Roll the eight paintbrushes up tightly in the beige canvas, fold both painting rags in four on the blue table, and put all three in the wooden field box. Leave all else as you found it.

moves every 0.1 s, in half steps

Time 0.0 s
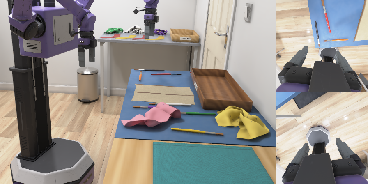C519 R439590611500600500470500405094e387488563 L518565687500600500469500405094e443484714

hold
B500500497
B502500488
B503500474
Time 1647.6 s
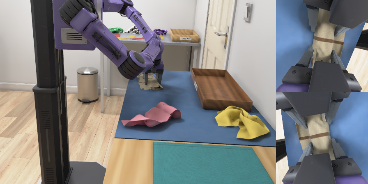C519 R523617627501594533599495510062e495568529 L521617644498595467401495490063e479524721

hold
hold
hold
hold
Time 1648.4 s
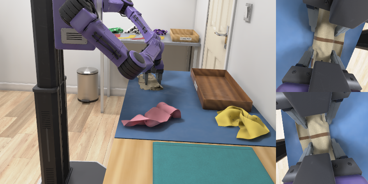C519 R523617627501594533599495510062e495568529 L521617644498595467401495490063e479524721

hold
hold
hold
hold
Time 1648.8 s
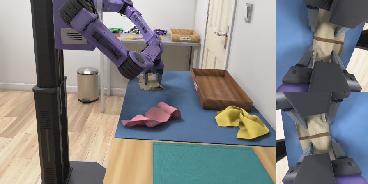C519 R523617627501594533599495510062e495568529 L521617644498595468401495490063e479524721

hold
hold
hold
hold
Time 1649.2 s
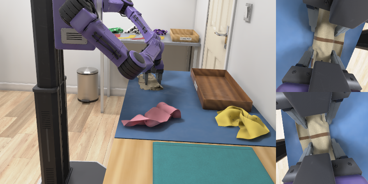C519 R523617627501594533599495510062e495568529 L521617644498595468401495490063e479524721

hold
hold
hold
hold
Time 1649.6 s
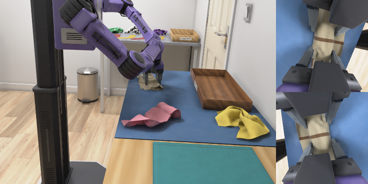C519 R523617627501594533599495510062e495568529 L521617644498595468401495490063e479524721

hold
hold
hold
hold
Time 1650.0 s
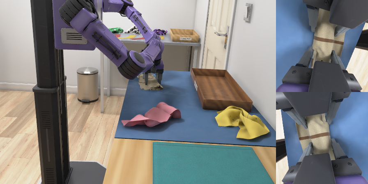C519 R523617627501594533599495510062e495568529 L521617644498595468401495490063e479524721

hold
hold
hold
hold
hold
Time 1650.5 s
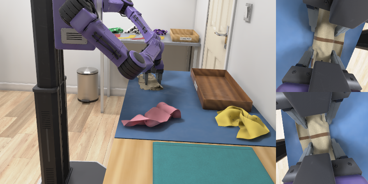C519 R523617627501594533599495510062e495568529 L521617644498595468401495490063e479524721

hold
hold
hold
hold
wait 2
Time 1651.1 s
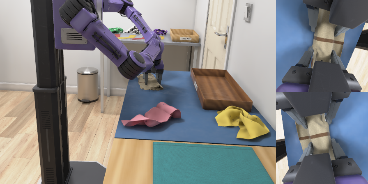C519 R523617627501594533599495510062e495568529 L521617644498595468401495490063e479524721

hold
hold
hold
hold
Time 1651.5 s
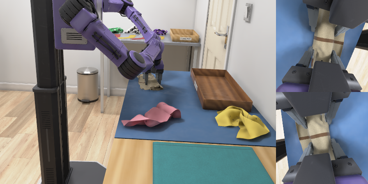C519 R523617627501594533599495510061e495568529 L521617644498595467401495490062e479524721

R500500500500500500497 L500500500500500500497
R500500500500500500509 L500500500500500500509
R500500500500500500510 L500500500500500500507
R503500500500500500506e495506504
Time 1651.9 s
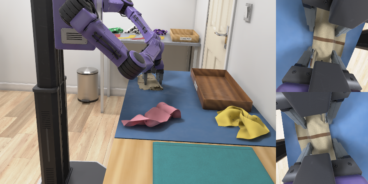C519 R523617627501594533599495510071e495568529 L521617644498595467401495490066e479524721

R506500500500500500505 L503500500500500500510
R508500501 L507500499
R508498501 L508500501
R507496499 L506498500
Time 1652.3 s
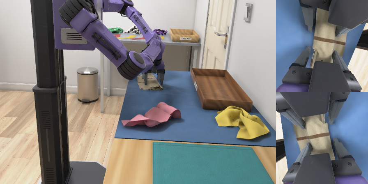C519 R524617627501595533599495510076e495568530 L521617644498595467401495490076e479524721

R503492497 L501492502
R500486494499500498500 L500486503
R501478492 L498480504e491496505
R502472487497500500500 L498476504502500499500e487496509
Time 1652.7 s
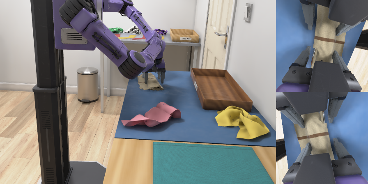C519 R525615626502595532599495510076e496567529 L522615645498595467401495490076e478523722

R504470486 L495474504503500500500e490494506
R505468485496500501500 L493472504e487492509
R507470481 L490472501503500500500e488492508
R509470479496500501500 L487472501504500499500
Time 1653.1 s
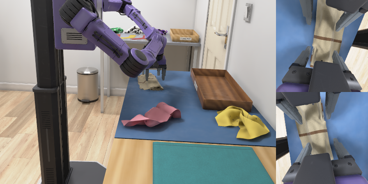C519 R526610624502595531599495510076e497565528 L521611645498595469401495490076e476522723

R512472477 L483474499
R513474475497500500500 L480476499504500499500
R515476474497500500500e505488488 L476482497504502502500
R516478473496500501500e505488488 L475484495506500500500
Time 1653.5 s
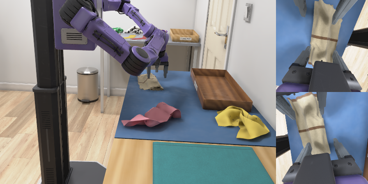C519 R528605619502596529599495510076e499562525 L518606645499596471401496490076e474521724

R518482471496500501496e505488488 L473488494504500502496
R518484471496500501500e507488486 L472492492504500499500
R518486471496500501496e504488486 L472496490503500500496
R519488470494500500500e504488486 L470498489504500499500
